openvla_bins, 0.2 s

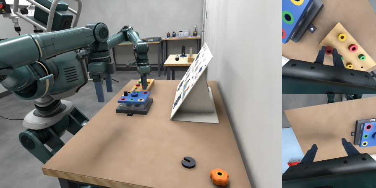R -128 -1 653, 6 93 37, 16 -38 91, 81. L 18 -49 1042, 7 93 37, -25 -34 91, 25. Base. Camera 395, -7 -93 -37

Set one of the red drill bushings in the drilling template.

128 128 128 128 128 128 188 120 114 111 128 128 128 0 128 128 128
